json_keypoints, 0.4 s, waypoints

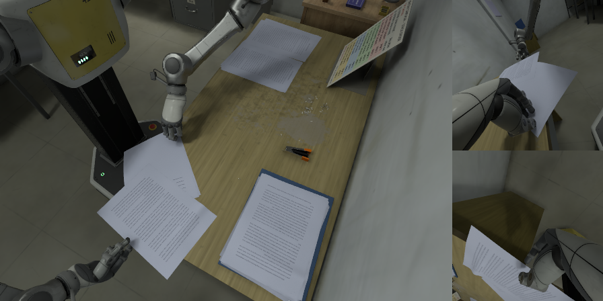R 509 -353 1, 5 100 0, 1 0 -100, 10, tips 15 32 134, 16 68 135, 7 47 80, -11 43 71. L 369 8 17, 2 -5 -100, -46 89 -6, 9, tips 16 -38 135, 26 -63 136, 7 -63 135, -10 -44 72. Base. Camera 828 -323 761, -30 43 -85, 82 57 0
{"right": {"points": [502.7, -473.3, 1.3, 508.8, -353.4, 16.1, 509.0, -353.4, -13.7], "thumb": [15.5, 31.6, 133.9], "index": [16.4, 68.5, 135.3], "middle": [7.0, 46.7, 80.3], "ring": [-10.8, 43.3, 70.9]}, "left": {"points": [366.0, 13.9, 137.1, 362.3, 20.4, 16.4, 375.5, -5.3, 18.1], "thumb": [16.4, -37.6, 134.5], "index": [25.6, -62.9, 135.6], "middle": [6.7, -62.7, 135.3], "ring": [-10.4, -43.6, 71.5]}, "base": [0.0, 0.0, 0.000]}

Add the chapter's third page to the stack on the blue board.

{"right": {"points": [504.1, -455.5, 1.1, 510.6, -335.7, 12.1, 510.7, -335.7, -10.2], "thumb": [16.4, 36.7, 134.2], "index": [17.2, 61.6, 135.7], "middle": [6.9, 45.9, 79.7], "ring": [-10.8, 43.3, 71.7]}, "left": {"points": [367.1, 15.0, 133.0, 362.2, 23.7, 12.2, 377.9, -6.6, 14.2], "thumb": [15.4, -32.1, 135.6], "index": [25.7, -63.1, 135.4], "middle": [6.7, -63.0, 135.6], "ring": [-10.9, -43.5, 71.5]}, "base": [0.0, 0.1, 0.000]}
